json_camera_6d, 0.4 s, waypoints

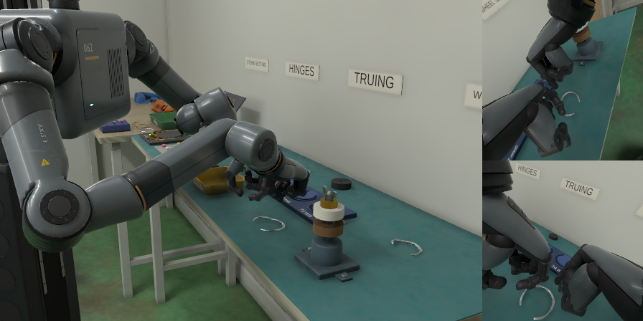R 91 84 1015, -2 81 59, 81 -33 49, 0, tips 23 44 81, 24 48 124, 6 44 75, -13 40 67. L 11 86 1060, -16 94 30, -97 -20 12, 4, tips 17 -32 107, 25 -61 109, 6 -44 74, -13 -40 67. Camera 433, -1 -96 -27
{"right": {"position": [0.091, 0.084, 1.015], "rotation": [-0.593, -0.487, 0.642, 0.805, -0.334, 0.490], "gripper": 0.000, "thumb": [0.023, 0.044, 0.081], "index": [0.024, 0.048, 0.124], "middle": [0.006, 0.044, 0.075], "ring": [-0.013, 0.040, 0.067]}, "left": {"position": [0.011, 0.086, 1.060], "rotation": [-0.174, 0.269, -0.947, -0.972, -0.200, 0.121], "gripper": 0.004, "thumb": [0.017, -0.032, 0.107], "index": [0.025, -0.061, 0.109], "middle": [0.006, -0.044, 0.074], "ring": [-0.013, -0.040, 0.067]}}

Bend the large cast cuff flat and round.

{"right": {"position": [0.095, 0.099, 1.017], "rotation": [-0.592, -0.486, 0.643, 0.805, -0.334, 0.490], "gripper": 0.000, "thumb": [0.024, 0.044, 0.080], "index": [0.024, 0.047, 0.124], "middle": [0.006, 0.044, 0.075], "ring": [-0.013, 0.041, 0.066]}, "left": {"position": [0.012, 0.101, 1.066], "rotation": [-0.176, 0.271, -0.946, -0.972, -0.201, 0.123], "gripper": 0.004, "thumb": [0.017, -0.031, 0.107], "index": [0.025, -0.061, 0.109], "middle": [0.006, -0.044, 0.075], "ring": [-0.013, -0.040, 0.067]}}
